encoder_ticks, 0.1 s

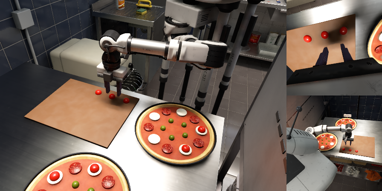R joints -68 106 81 117 72 91 100, 658 50 78, 0 1 -100, -49 87 1, 41. Torso joints 600. Base. Camera 1020 640 614, -52 -58 -63, -76 64 4
1279,3253,2965,3377,2867,3087,3185,41,600,0,0,2048

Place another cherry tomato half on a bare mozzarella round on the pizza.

1369,3261,2982,3369,2867,3069,3108,41,600,0,0,2048
